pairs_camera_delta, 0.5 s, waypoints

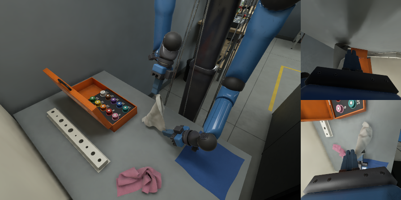R 24 -42 672, -29 87 41, 57 -19 80, 1. L 79 168 750, -67 0 75, -64 51 -57, 2. Base. Camera 701, 4 -73 -69

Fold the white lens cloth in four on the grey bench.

R: position x=+0 y=+0 z=+0 grip=-1 | L: position x=+2 y=-1 z=-2 rotation rx=-0.7 ry=+0.1 rz=-0.1 grip=-2 | base forward=+0 left=+0 turn_left=+0.0
